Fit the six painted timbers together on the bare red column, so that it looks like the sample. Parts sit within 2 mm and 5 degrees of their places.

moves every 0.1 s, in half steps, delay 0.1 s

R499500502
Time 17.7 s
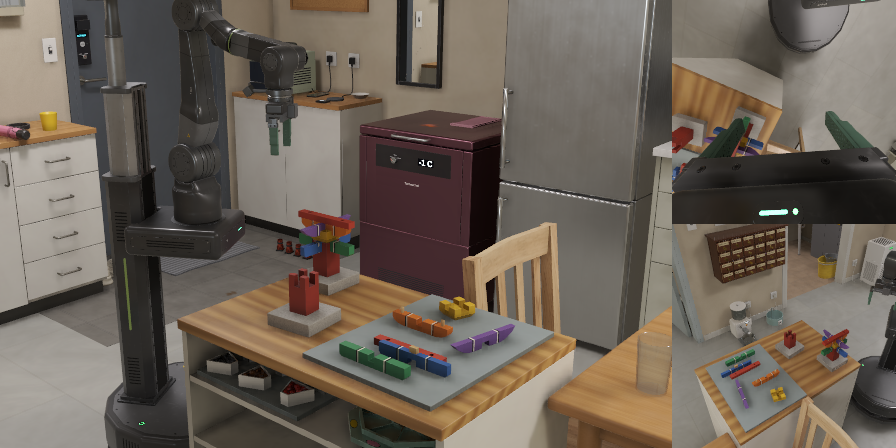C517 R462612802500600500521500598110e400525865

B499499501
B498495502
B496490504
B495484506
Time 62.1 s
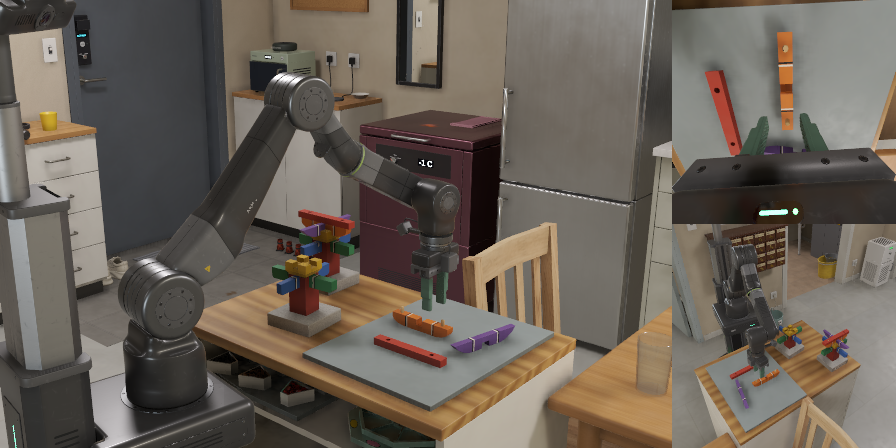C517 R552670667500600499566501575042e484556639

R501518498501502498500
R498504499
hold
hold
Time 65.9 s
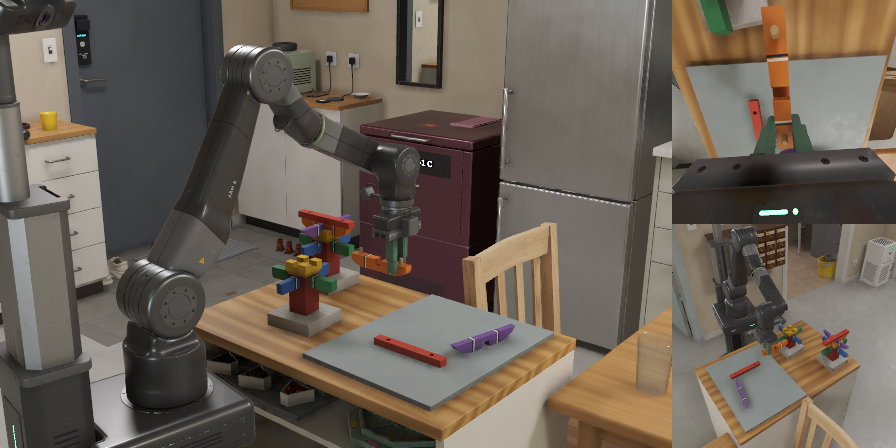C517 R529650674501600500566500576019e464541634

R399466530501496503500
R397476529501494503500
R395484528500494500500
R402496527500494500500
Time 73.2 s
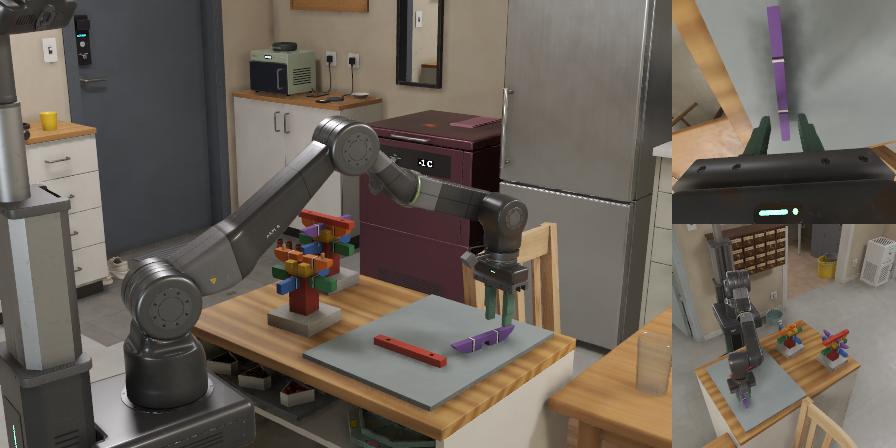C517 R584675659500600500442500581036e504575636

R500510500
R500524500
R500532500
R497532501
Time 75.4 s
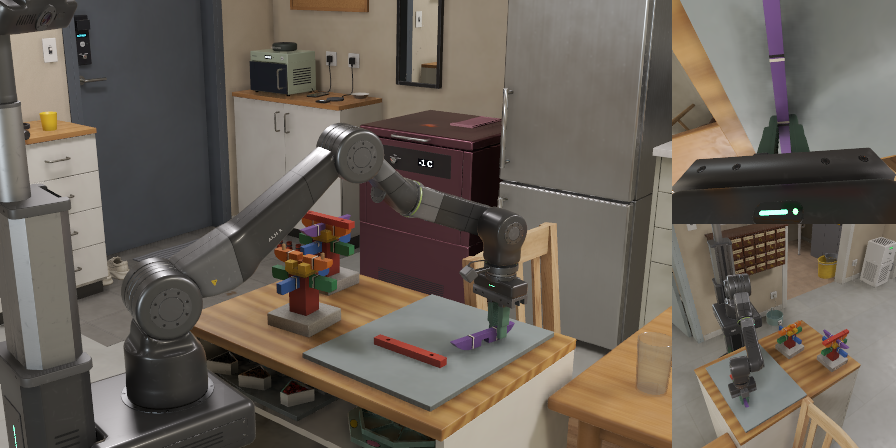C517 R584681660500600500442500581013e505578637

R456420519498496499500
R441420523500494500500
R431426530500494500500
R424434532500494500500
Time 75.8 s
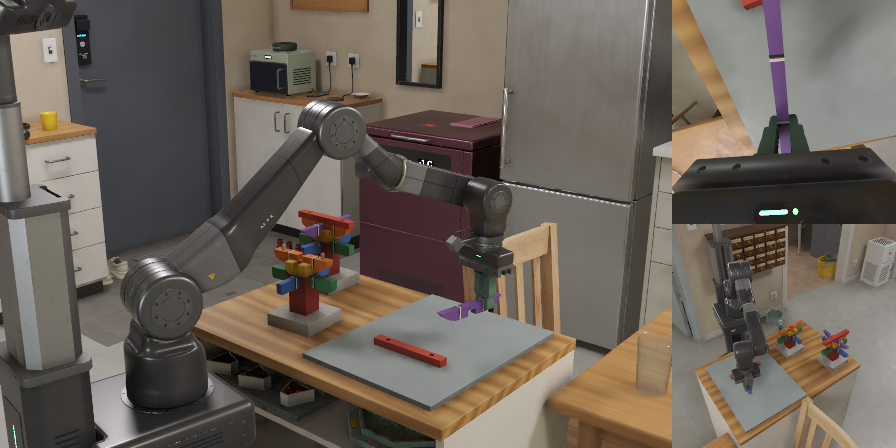C517 R573663664501600500439500579013e492562637

R419440534499492502500
R416444535499492502500
R416450537500492500500
R414456536502492501500
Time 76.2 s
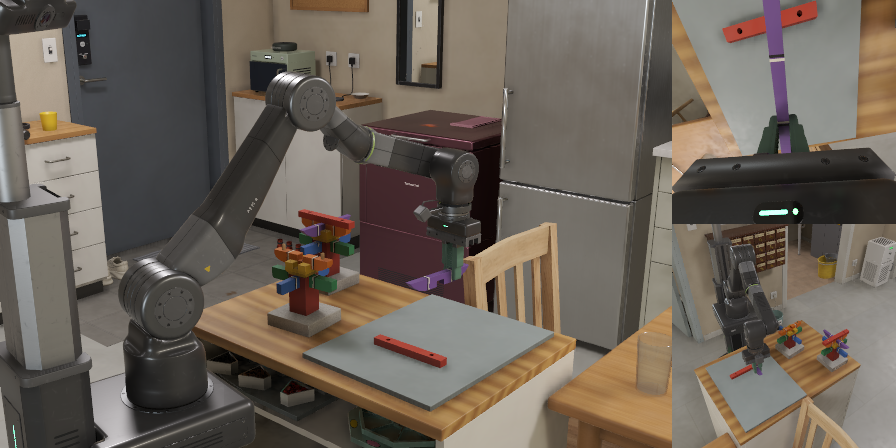C517 R558652671500600499435501576013e482553637

R411460537501492503500
R409464538499492502500
R407468537500492500500
R407470537500492500500
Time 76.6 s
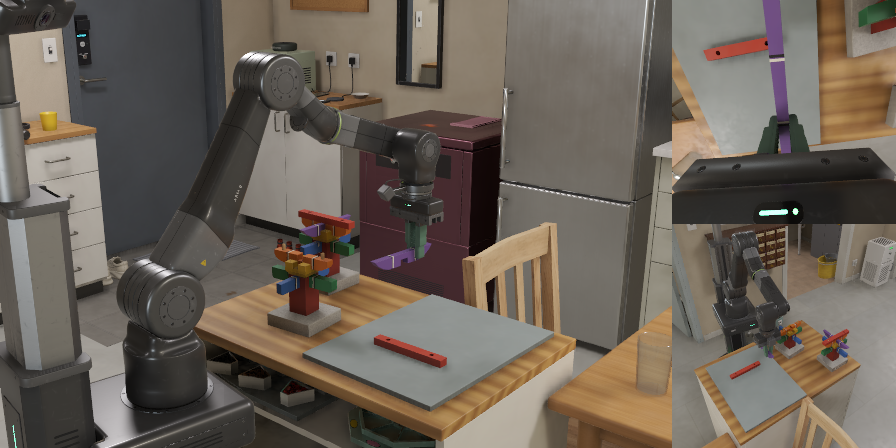C517 R539643679500600500431500572013e468544636

R409474538500492500500
R406480539500492500500
R404486539501490503500
R404490539501490503500
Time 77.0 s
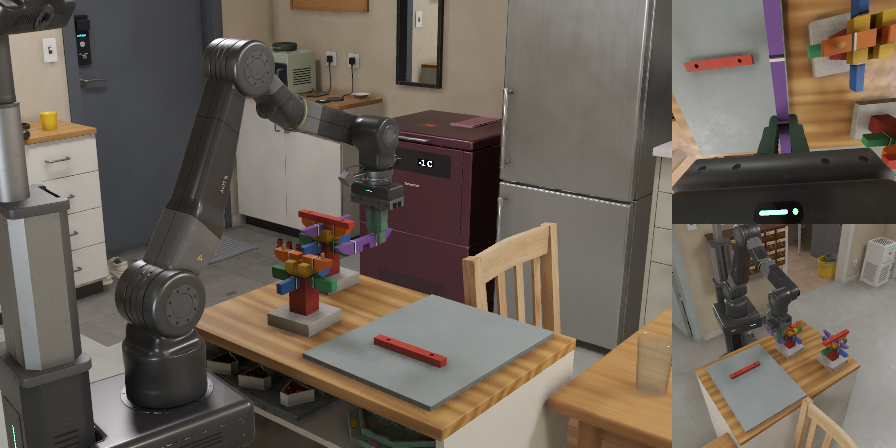C517 R519638687501600500427501568013e455538634

R406496539500492500500
R408504540500492500500
R416512535500492500500
R433522527501494503500
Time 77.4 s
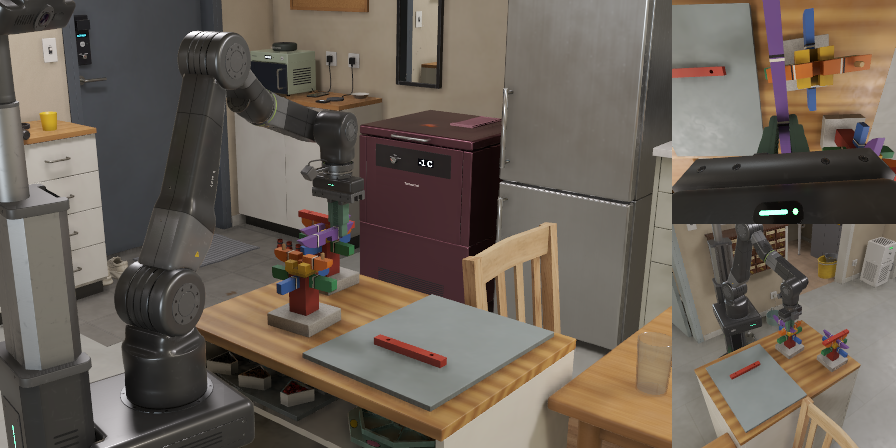C517 R496638697501600500422501562013e443535635

R452528517501496503500
R475530509
R490522503
R496510498
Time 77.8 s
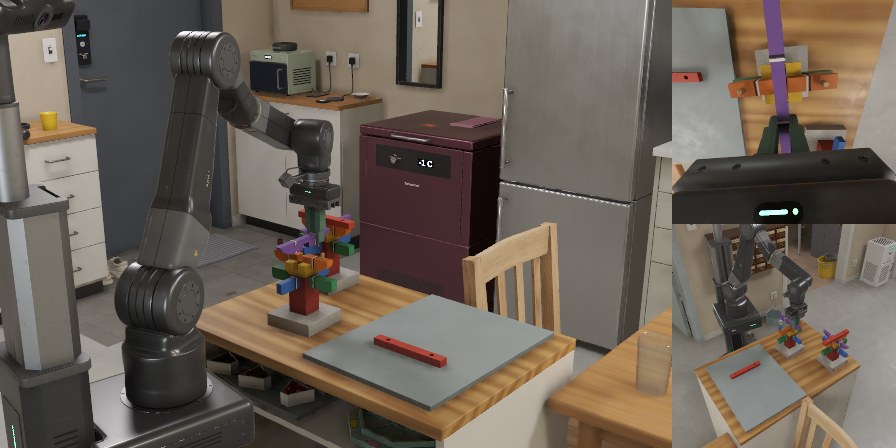C517 R488643701500600500420500560013e442536637

hold
R499498497
hold
hold
hold
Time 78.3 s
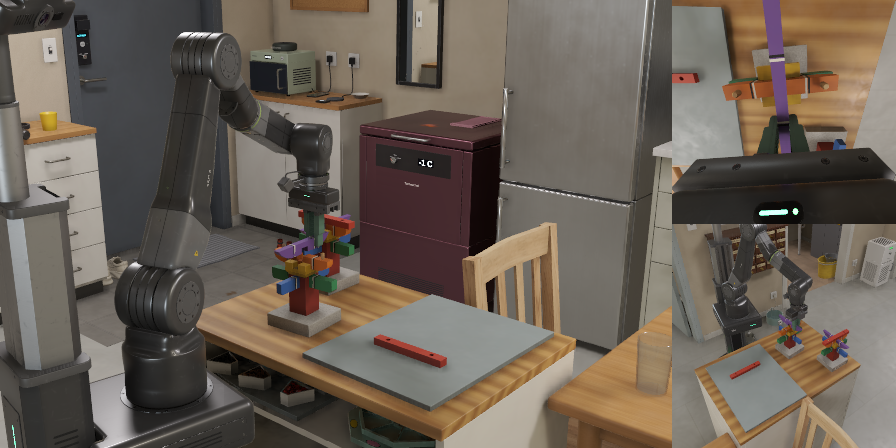C517 R487645701500600500420500560013e442536638

R502498496
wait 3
R499500497
R499504497
R501508498
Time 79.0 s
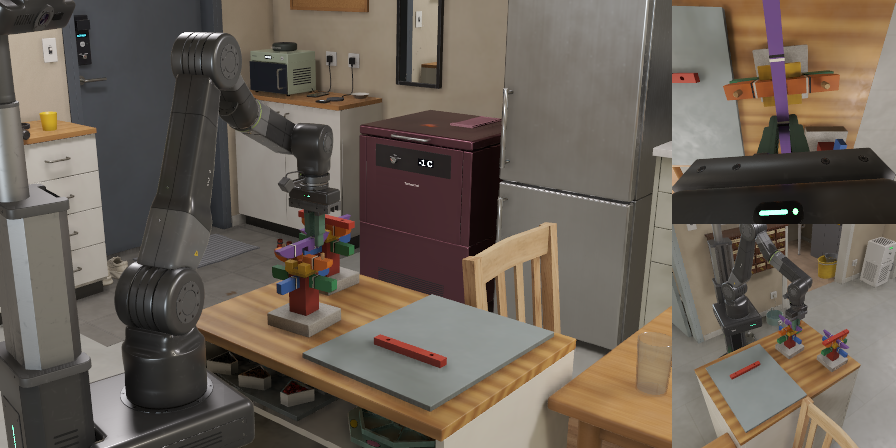C517 R488645701500600500420500560013e442536638

R501508498
R499510497
R499510497
R499510497
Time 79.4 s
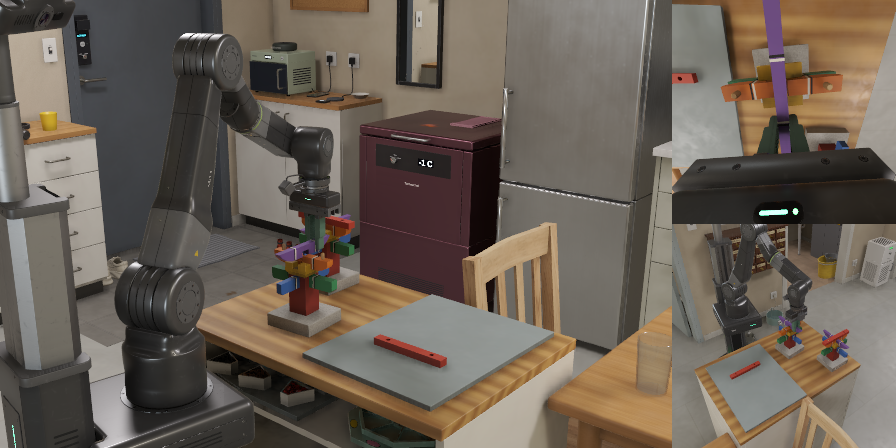C517 R488647701500600500420500560013e442536639

R499510497
R499510497
R501510498
R501510498
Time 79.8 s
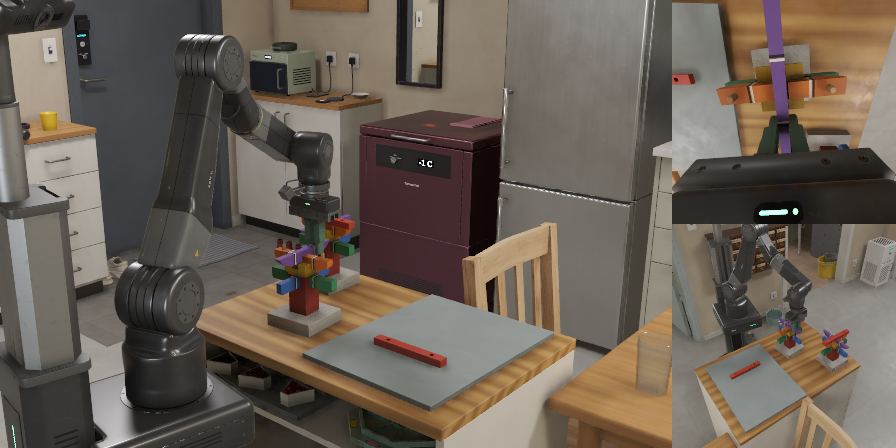C517 R488650700500600500420500560013e443537640

R499510497
R499508497
R499508497
hold
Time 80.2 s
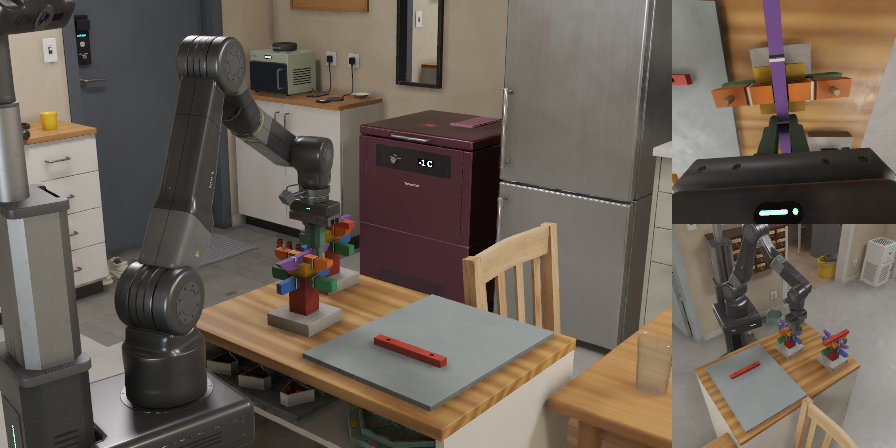C517 R488652701500600500420500560013e443538641

hold
R499502497500498500513
hold
hold
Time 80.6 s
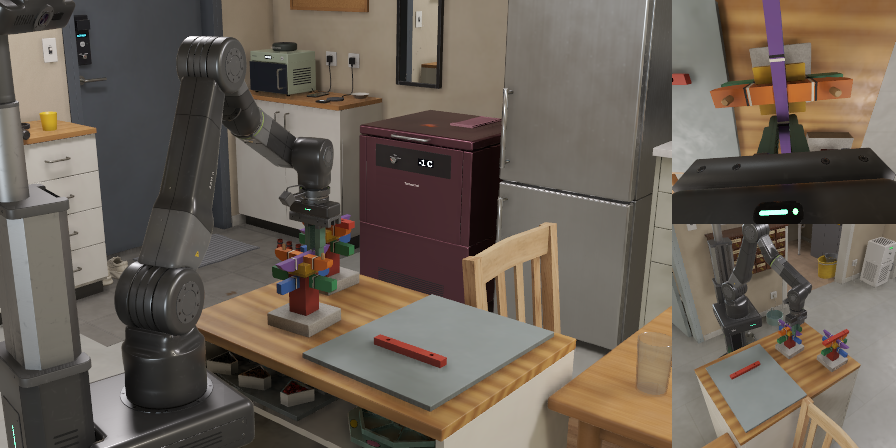C517 R488652701500600500420500559014e443538641

hold
hold
hold
R502476496
R503454493501496498500
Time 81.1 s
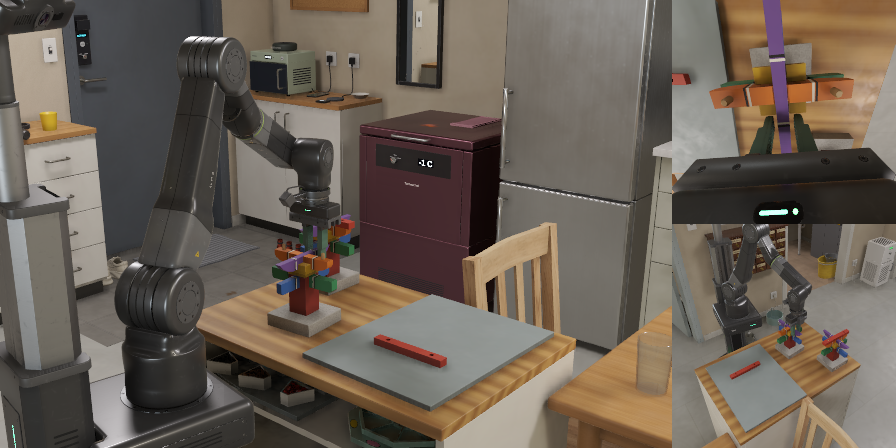C517 R488653700500600500420500559026e444538641

R515442478501486498500
R528442464500476500500
R538456455500468500500
R540474449500464500518
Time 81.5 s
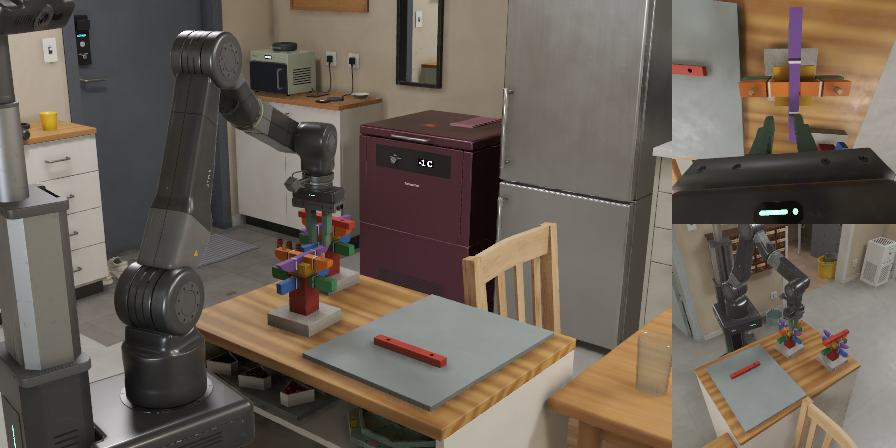C517 R492641695500600500413500549026e442534632

R541490448500462500500
R541498448500462500500
R543502448500462500500
R543506448498462499500
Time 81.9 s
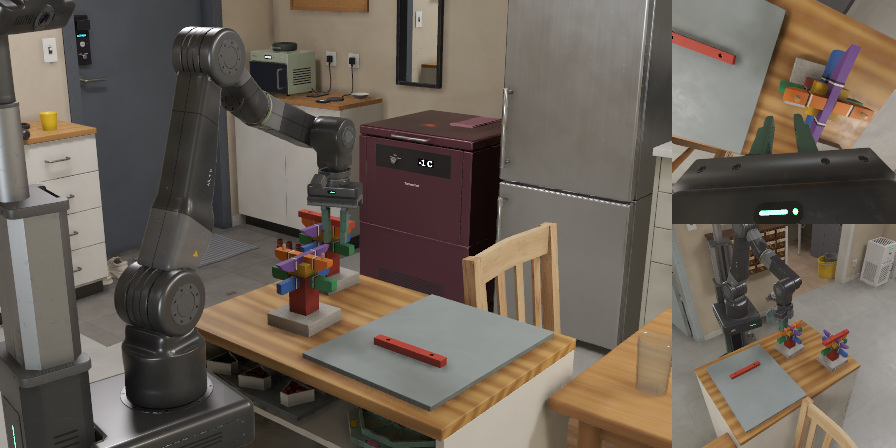C517 R500639686500600500403500525026e444533629

R541512448498462499500
R541516448500462500500
R541518448501462498500
R543520448501464498500
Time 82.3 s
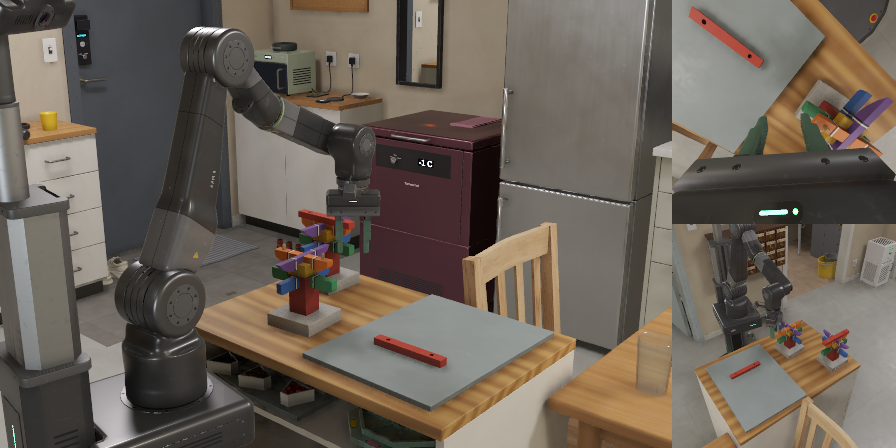C517 R510641675499600500400499497044e449533626

R540524449498464499500
R540530449498462499500
R541534448500462500500
R543536448500462500500
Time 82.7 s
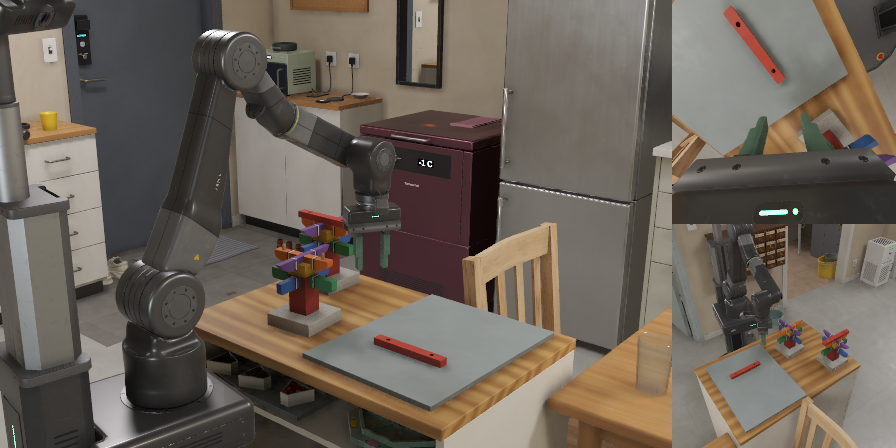C517 R520648663500600500406500466044e456535625

R543544448500462500500
R540550449501462498500
R540560449501464498500
R537568452499466497500
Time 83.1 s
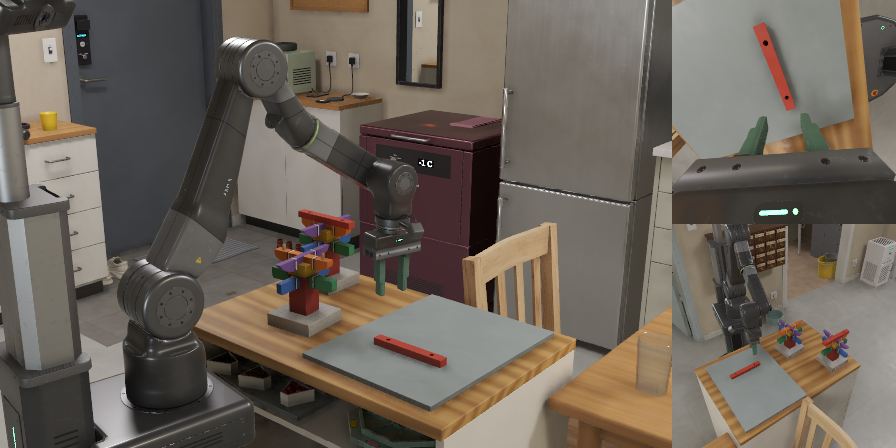C517 R529657653500600500418500443044e464538625

R531570461498472499500
R520566472500478500500
R511552483501488498500
R503536493
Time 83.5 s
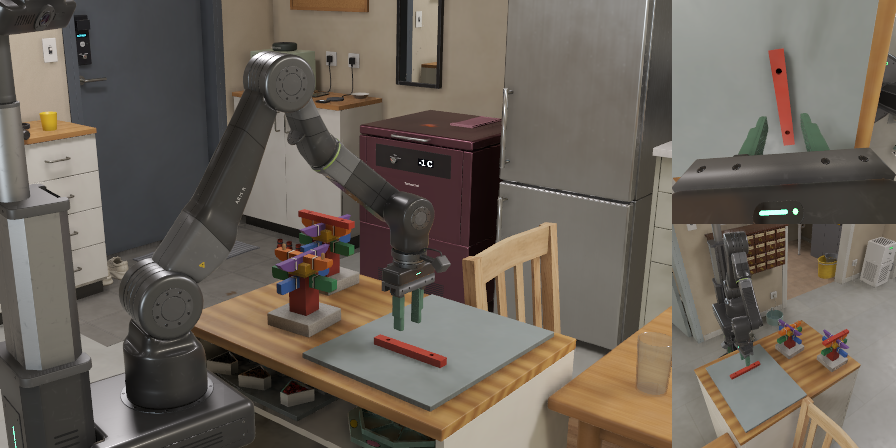C517 R536673644499600500432500426044e477546628

R499518497500498500500
hold
hold
hold
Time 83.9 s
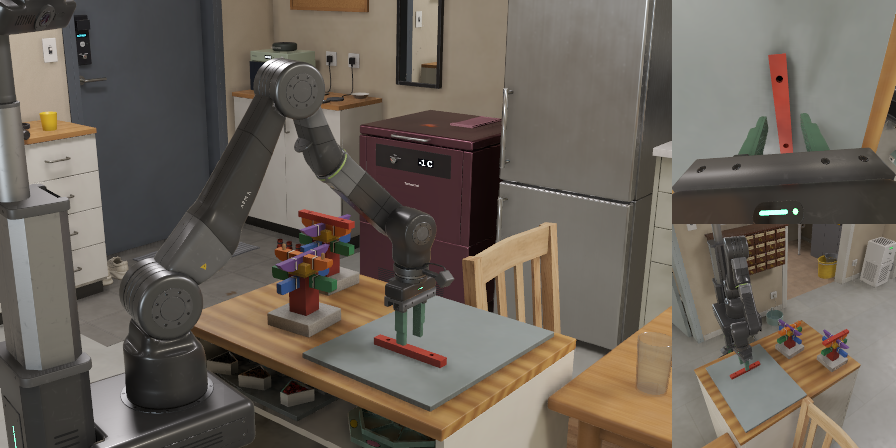C517 R536677644500600500434500425044e479547628

hold
hold
R497500501
hold
R497498501
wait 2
R499516502
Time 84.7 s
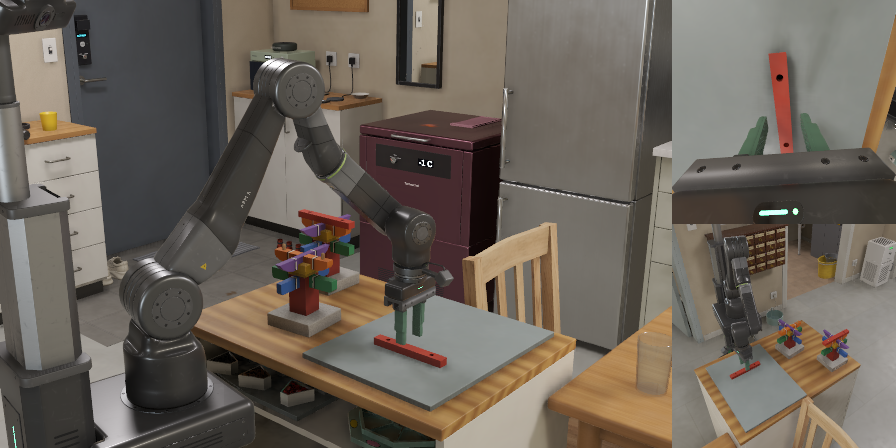C517 R536677644500600500434500425044e479547628

R499532502
R498534499
R498526499
R496514498
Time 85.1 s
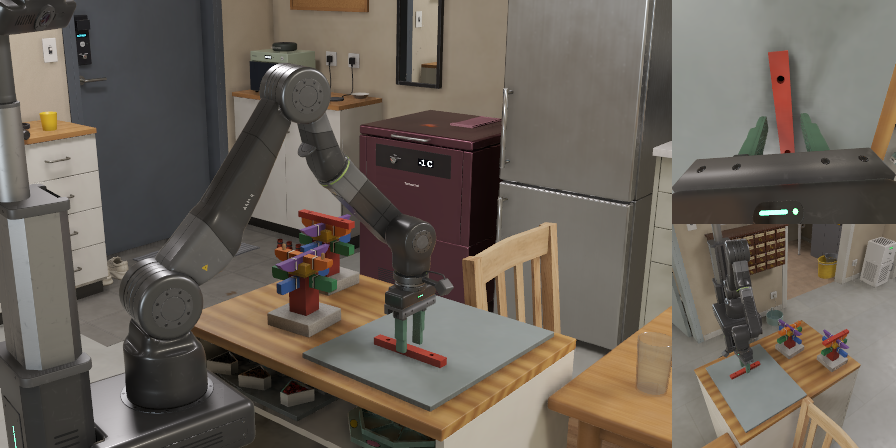C517 R536682645500600500434500425044e482550630

hold
R498498499
hold
R498498499500502500466
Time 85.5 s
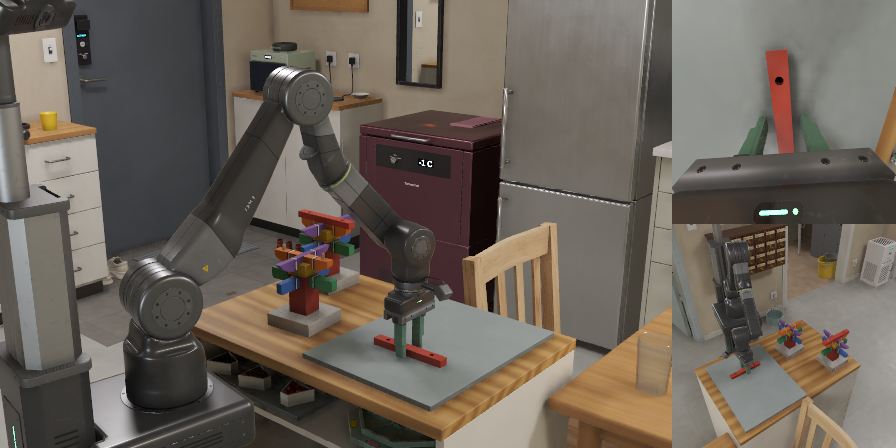C517 R536684644500600500433500425044e483551631

R498498499
hold
hold
hold
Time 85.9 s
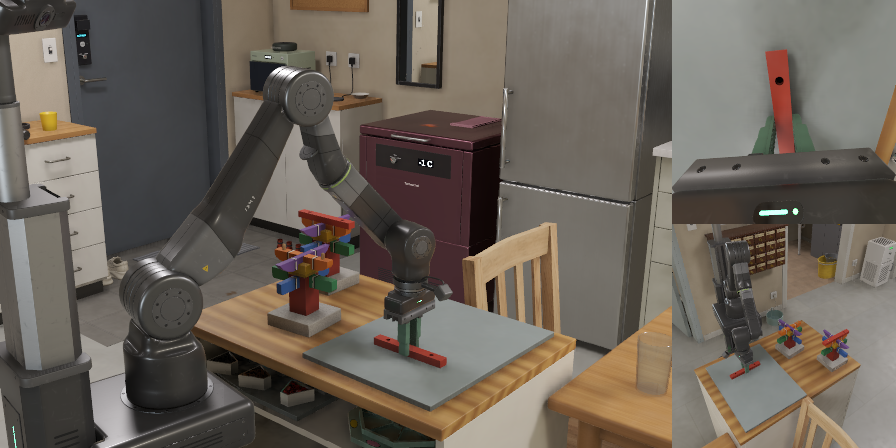C517 R536684644500600500433500426021e483551631

hold
R498496499
R498476499
R497452501
R491426507
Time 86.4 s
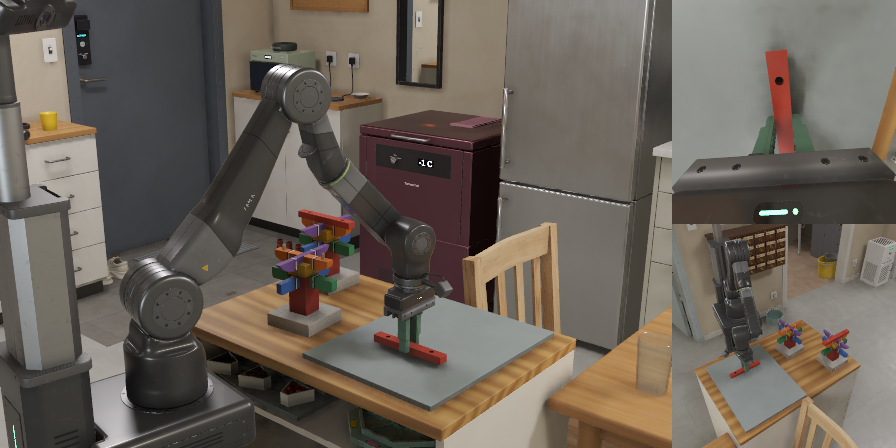C517 R536681644500600500433500426021e482550630

R483408515500498500500
R471400523
R461402532500498500500
R451410540500498500500
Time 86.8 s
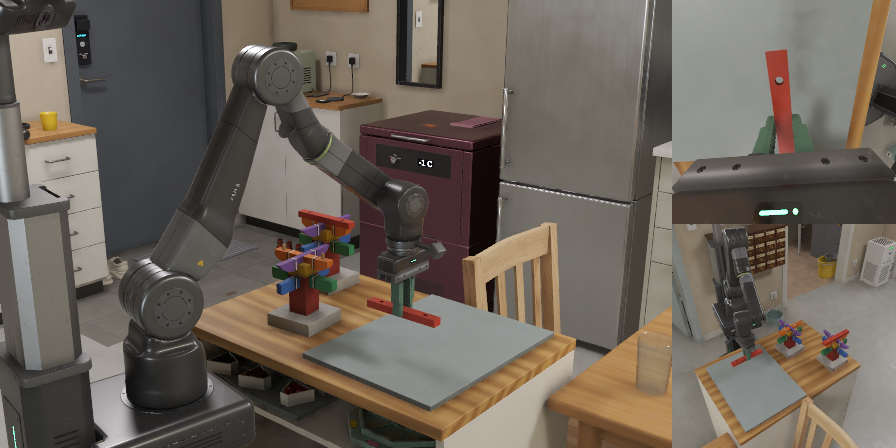C517 R532661648500600500434500425021e470541625

R443418548500496500500
R434430555
R427440561500498500500
R423452566499496502500
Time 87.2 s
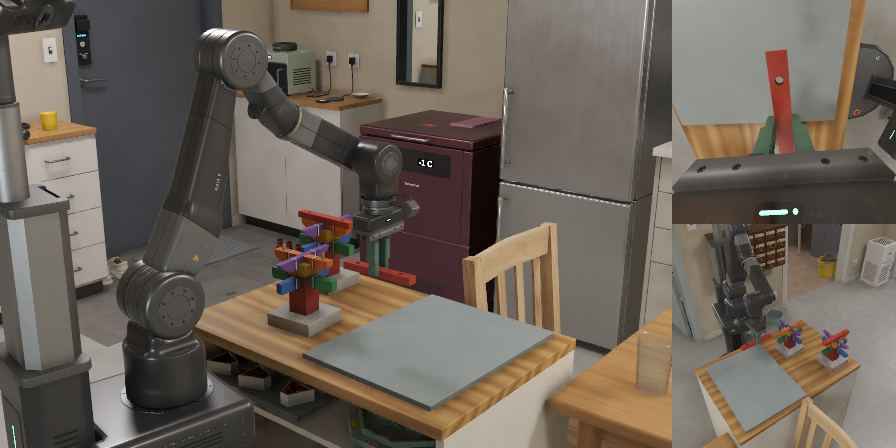C517 R517643661501600500435500424021e451532621

R423462568
R420474569502496501500
R417482572502496501500
R417490572502496501500
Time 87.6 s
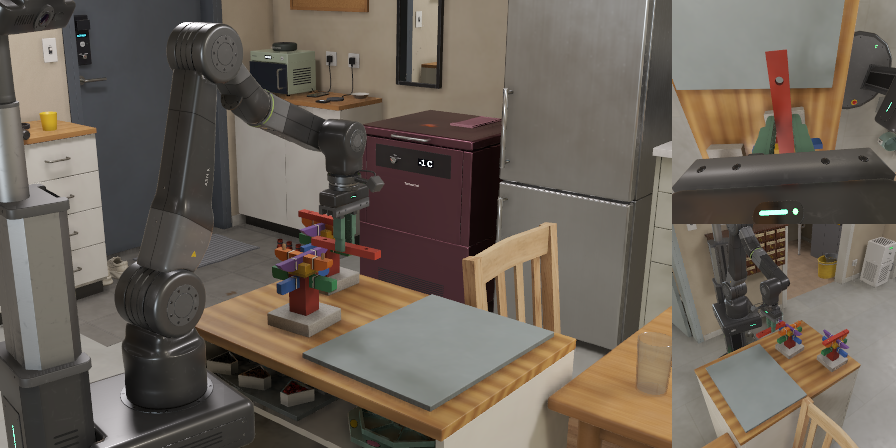C517 R502637674500600500437500422021e444531621

R420498569500496500500
R427508561500496500500
R440516551
R460522533501498503500
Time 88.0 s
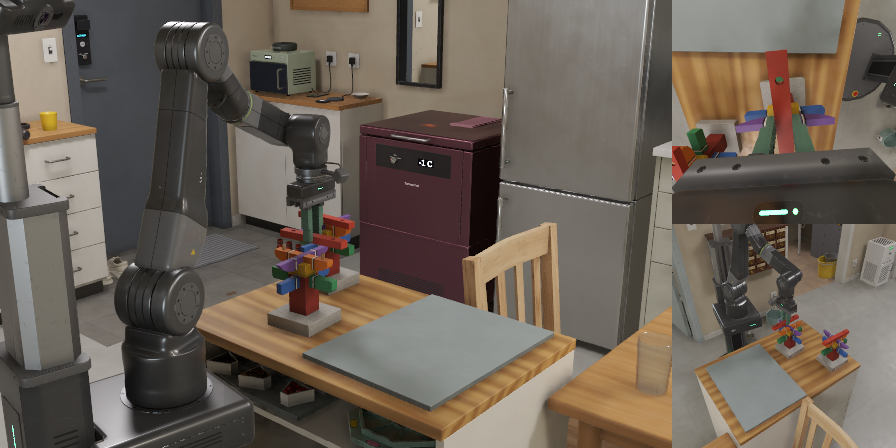C517 R484638690501600499439500420021e437531626

R480522518
R491514505
hold
hold
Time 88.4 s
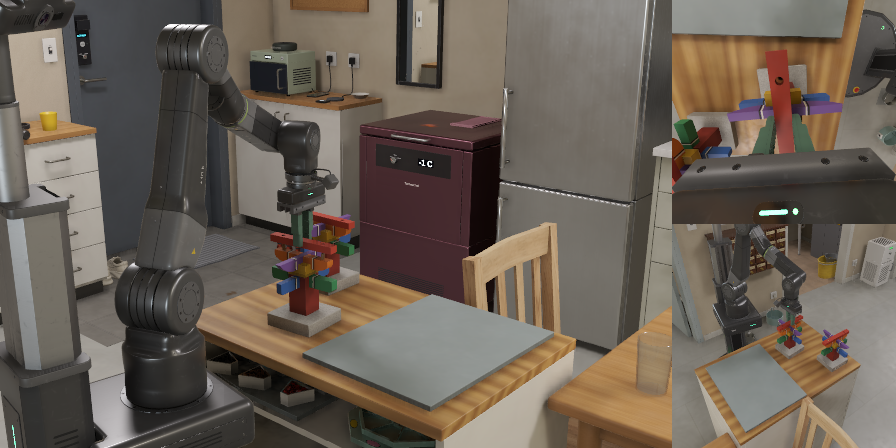C517 R481642692500600500440500420021e437532629

R501498498
hold
hold
R501500498
R502500496
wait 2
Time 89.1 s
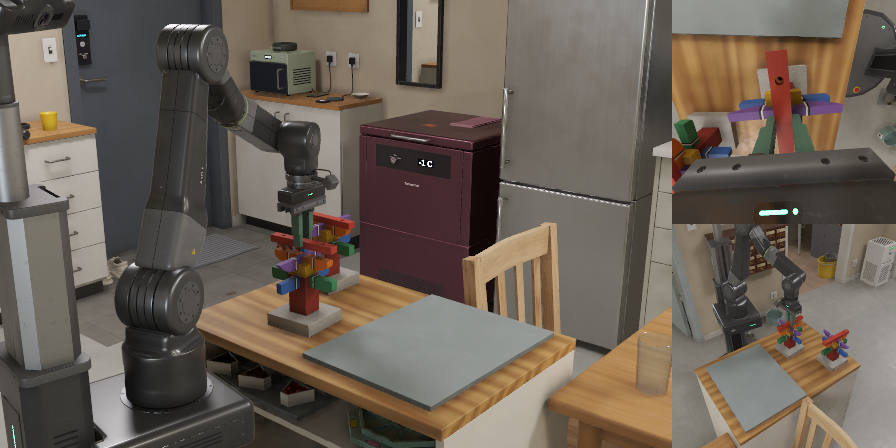C517 R481642692500600500440500420021e437532629

hold
R499500497
R499502497
R499506497
R501510498
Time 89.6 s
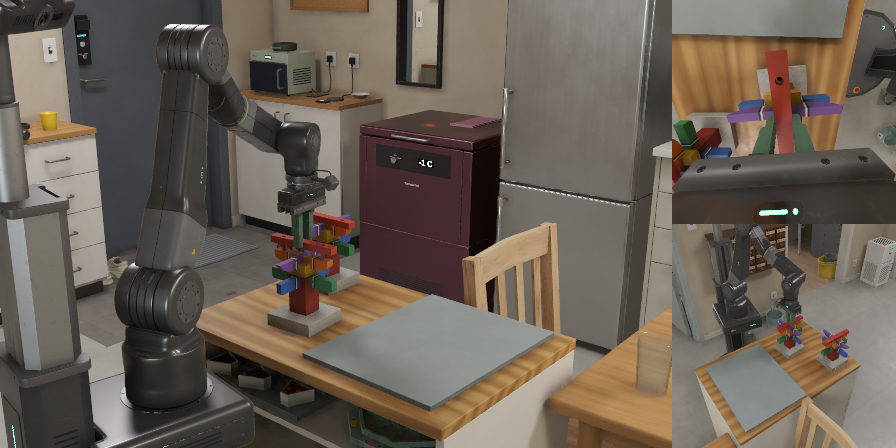C517 R481642692500600500440500420021e437532629

R501510498
R499510497
R499510497
R500510500
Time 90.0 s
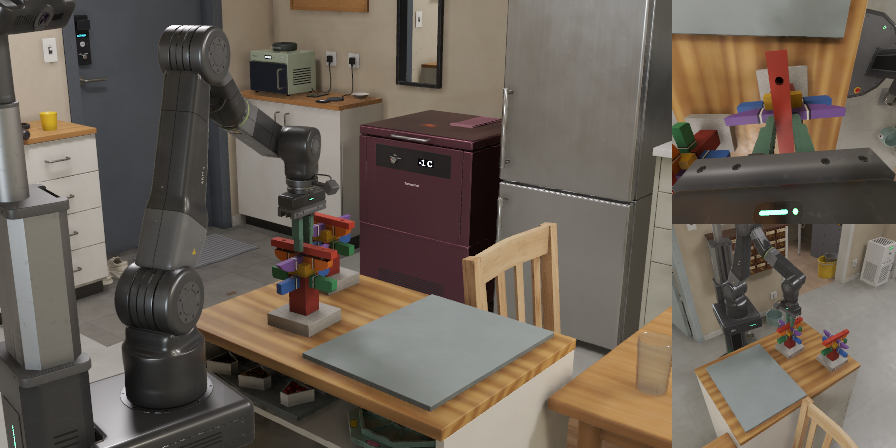C517 R481645692500600500440500420021e438532630

R500510500
R499506497
R499498497
hold
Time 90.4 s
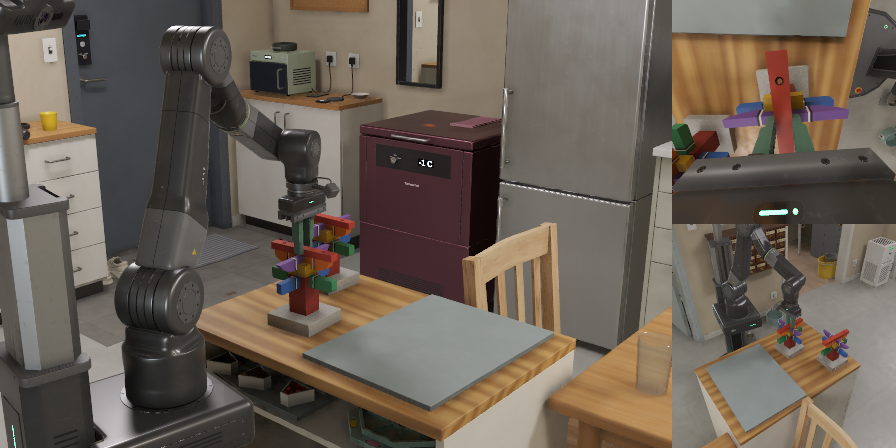C517 R481646692500600500440500420021e438533631

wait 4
R499500497500500500513
hold
hold
hold
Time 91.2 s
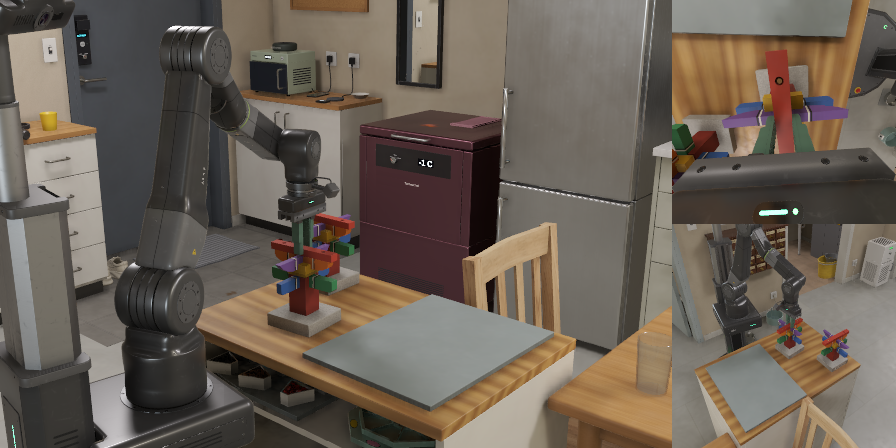C517 R481646692500600500440500420021e438533631

hold
hold
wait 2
R499478497
R497454492
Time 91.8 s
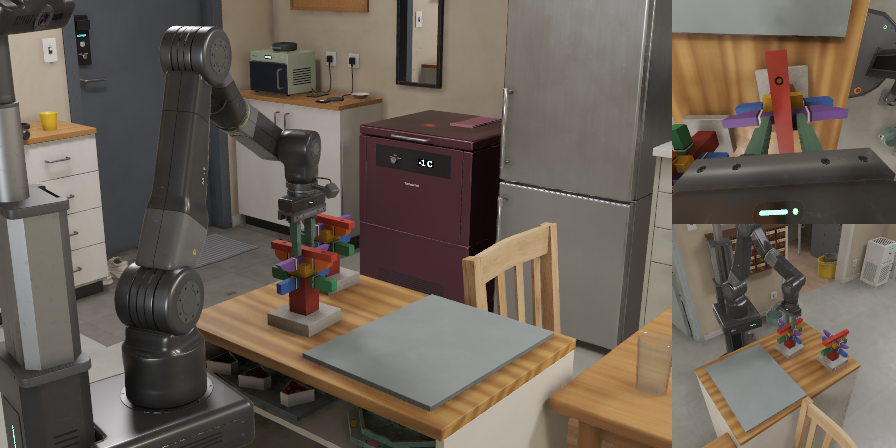C517 R481645692500600499440499420034e438532630

R489434480
R478424465
R469424448
R463432437
